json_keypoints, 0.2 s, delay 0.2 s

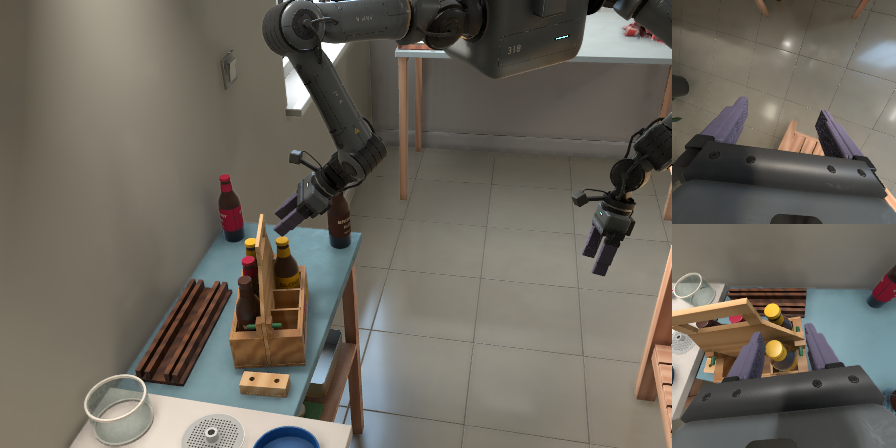R 33 -639 238, -29 -71 -64, -92 40 -2, 56. L 378 -33 122, 6 -35 -94, -81 52 -25, 94. Camera 1255 -1038 1074, -76 33 -56, 43 90 -6
{"right": {"points": [68.0, -554.1, 315.4, 67.5, -653.9, 238.7, -2.1, -623.8, 237.5]}, "left": {"points": [371.2, 8.5, 234.3, 331.9, -3.3, 107.9, 424.8, -63.1, 136.0]}}

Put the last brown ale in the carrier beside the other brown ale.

{"right": {"points": [47.0, -548.2, 336.2, 16.8, -641.9, 257.9, -40.1, -591.9, 256.6]}, "left": {"points": [371.0, 8.9, 234.3, 331.7, -2.8, 107.9, 424.6, -62.6, 136.0]}}
